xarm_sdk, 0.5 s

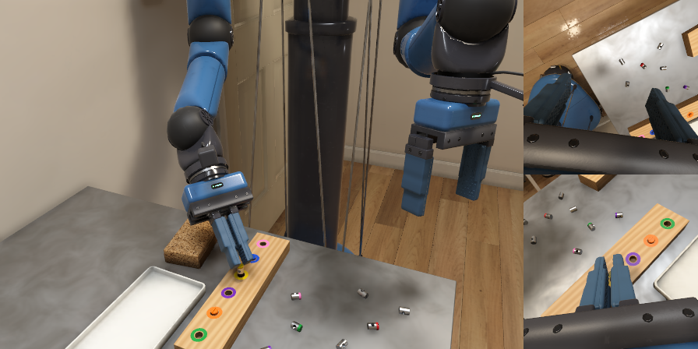R 543 -22 57, 59 52 -62, 67 -75 0, 9. L 500 241 171, 17 0 -99, 69 -71 12, 94. Camera 995 141 464, -84 -23 -49, -25 97 -3
right.set_servo_cartesian([543.1, -22.3, 57.0, -180.0, -51.6, 41.7])
right.set_gripper_position(80)
left.set_servo_cartesian([499.7, 241.3, 171.5, 173.1, -7.0, 44.9])
left.set_gripper_position(850)

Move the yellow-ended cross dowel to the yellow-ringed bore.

right.set_servo_cartesian([542.0, -22.2, 53.4, -179.9, -51.6, 41.7])
right.set_gripper_position(57)
left.set_servo_cartesian([500.2, 241.3, 171.2, 173.1, -7.0, 44.9])
